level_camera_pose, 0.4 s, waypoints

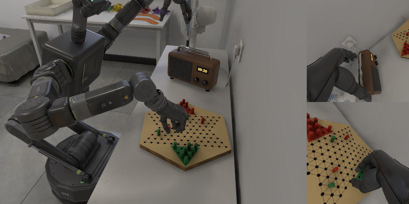R 68 551 620, 0 100 0, 99 0 15, 8, tips 15 31 124, 15 64 126, 7 43 70, -10 41 64, -22 40 58. L 91 294 1052, 0 100 0, -96 0 29, 96, tips 15 12 123, 21 -106 124, 4 -106 125, -13 -107 122, -28 -104 102. Base. Camera 625, 0 57 82, 100 0 0
R517638405500600500599500515008t500500500i500500500m500500500r500500500l500500500 L523574513500600500404500529096t500500500i500500500m500500500r500500500l500500500 B500500500

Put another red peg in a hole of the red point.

R515639417500600500596500530007m500500503r500500502
